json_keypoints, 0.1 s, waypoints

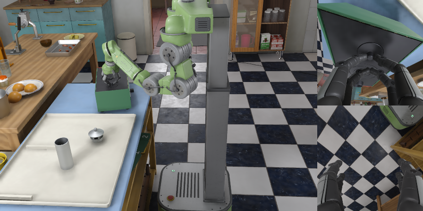R 65 -597 724, 0 0 -100, 69 72 0, 126, tips 18 -74 147, 18 74 147, -18 74 147, -18 -74 147. L 483 -92 942, 20 -37 -91, 88 47 0, 10, tips 18 13 146, 18 -13 146, -18 -6 143, -18 6 143. Base. Camera -20 1629 1756, 12 -86 -49, -99 -10 -5
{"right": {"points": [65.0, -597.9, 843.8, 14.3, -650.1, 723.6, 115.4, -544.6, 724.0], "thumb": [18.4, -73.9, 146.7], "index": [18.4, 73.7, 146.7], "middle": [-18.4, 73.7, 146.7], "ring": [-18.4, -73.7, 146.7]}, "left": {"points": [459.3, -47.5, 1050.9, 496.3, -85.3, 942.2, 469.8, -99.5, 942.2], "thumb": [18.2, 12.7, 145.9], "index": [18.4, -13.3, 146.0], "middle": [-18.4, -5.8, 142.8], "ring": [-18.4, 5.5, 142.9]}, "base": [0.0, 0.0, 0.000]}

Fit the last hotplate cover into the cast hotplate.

{"right": {"points": [64.9, -597.2, 844.4, 14.1, -649.4, 724.3, 115.2, -544.0, 724.6], "index": [18.4, 73.6, 146.7], "middle": [-18.4, 73.6, 146.7], "ring": [-18.4, -73.6, 146.7]}, "left": {"points": [458.3, -47.6, 1049.1, 496.0, -85.2, 940.5, 468.8, -100.0, 940.6], "thumb": [18.1, 13.9, 145.9], "index": [18.4, -14.5, 145.9], "middle": [-18.4, -7.0, 143.0], "ring": [-18.4, 6.7, 143.0]}, "base": [0.3, -0.3, 0.001]}
